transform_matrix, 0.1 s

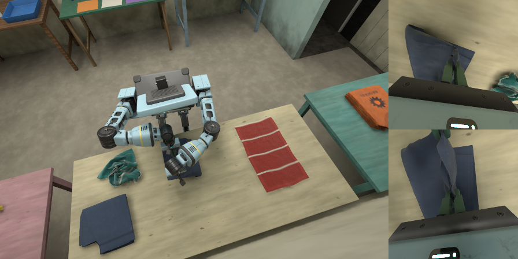R 451 -14 906, 25 3 -97, 11 -99 0, 7. L 572 -6 907, -16 -1 -99, 11 -99 -1, 6. Base. Camera 930 76 2000, -50 6 -86, 18 98 -4
right matrix: 0.962 0.112 0.248 0.451 0.109 -0.994 0.027 -0.014 0.250 0.001 -0.968 0.906; gripper: 0.007
left matrix: 0.981 0.109 -0.161 0.572 0.108 -0.994 -0.011 -0.006 -0.161 -0.006 -0.987 0.907; gripper: 0.006
base: 0.000 0.000 0.000

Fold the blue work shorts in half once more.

right matrix: 0.960 0.129 0.248 0.448 0.125 -0.992 0.032 0.005 0.250 0.001 -0.968 0.906; gripper: 0.006
left matrix: 0.979 0.126 -0.161 0.569 0.126 -0.992 -0.014 0.014 -0.161 -0.006 -0.987 0.907
base: 0.003 -0.012 -0.010
